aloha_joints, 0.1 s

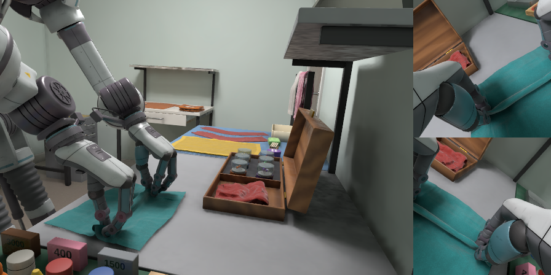R joints 85 74 -122 128 7 -55 101, 451 -339 801, -1 1 -100, 99 -14 -1, 0, tips 22 50 154, 30 68 155, 5 62 155. L joints 39 15 -67 110 1 -85 57, 497 -154 801, -1 -1 -100, -97 23 1, 0, tips 21 -46 154, 31 -63 155, 6 -63 154. Torso joints 541. Camera 648 -844 1096, -3 98 -22, 100 5 6
[0.684, 0.264, -1.163, 1.925, 0.012, -1.480, 0.990, 0.00, 0.021, -0.046, 0.154, 0.031, -0.063, 0.155, 0.006, -0.063, 0.154, 1.475, 1.298, -2.122, 2.226, 0.115, -0.954, 1.755, 0.00, 0.022, 0.050, 0.154, 0.030, 0.068, 0.155, 0.005, 0.062, 0.155, 0.541]

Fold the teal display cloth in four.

[0.685, 0.263, -1.164, 1.922, 0.007, -1.478, 0.991, 0.00, 0.022, -0.061, 0.150, 0.030, -0.054, 0.152, 0.006, -0.061, 0.153, 1.475, 1.297, -2.123, 2.223, 0.117, -0.953, 1.753, 0.00, 0.022, 0.064, 0.150, 0.030, 0.058, 0.152, 0.006, 0.057, 0.153, 0.541]
